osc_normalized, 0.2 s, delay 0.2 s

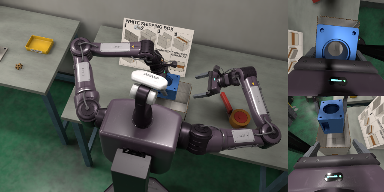R 459 -185 286, -5 81 -59, 100 6 0, 110. L 438 -36 271, 1 -41 -91, -100 -2 0, 100. Base. Camera -529 -125 1639, 53 11 -84, 25 -97 3

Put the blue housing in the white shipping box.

[0.002, 0.006, 0.000, 0.000, 0.000, 0.000, -1.00, 0.000, 0.006, -0.231, 0.000, 0.000, 0.000, -0.55, 0.001, -0.002, -0.001]
